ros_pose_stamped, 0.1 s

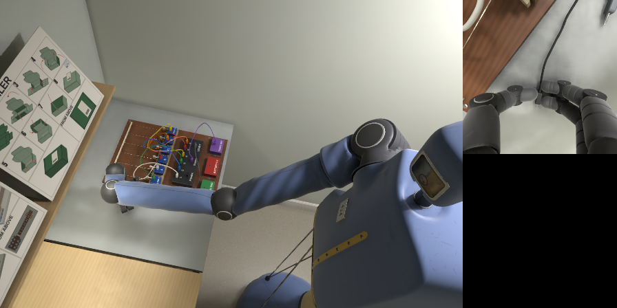R 917 -227 6, 0 0 -100, -62 79 0, 4, tips 0 -15 158, 15 11 160, -15 12 160. Base. Camera 503 437 1557, -1 -56 -83, -98 -16 12
pose: {position: {x: 0.9169, y: -0.2268, z: 0.0055}, orientation: {x: 0.326, y: -0.945, z: -0.001, w: 0.000}}
gripper: {position: 0.0045}
thumb: {thumb_x: 0.0000, thumb_y: -0.0154, thumb_z: 0.1580}
index: {index_x: 0.0152, index_y: 0.0107, index_z: 0.1596}
middle: {middle_x: -0.0152, middle_y: 0.0124, middle_z: 0.1596}
base: {forward: 0.0000, left: 0.0000, turn_left: 0.000}

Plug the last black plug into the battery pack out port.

pose: {position: {x: 0.9177, y: -0.2267, z: 0.0163}, orientation: {x: 0.326, y: -0.945, z: -0.001, w: 0.000}}
gripper: {position: 0.0000}
thumb: {thumb_x: 0.0000, thumb_y: -0.0115, thumb_z: 0.1563}
index: {index_x: 0.0152, index_y: 0.0080, index_z: 0.1579}
middle: {middle_x: -0.0152, middle_y: 0.0084, middle_z: 0.1579}
base: {forward: 0.0002, left: 0.0000, turn_left: 0.000}
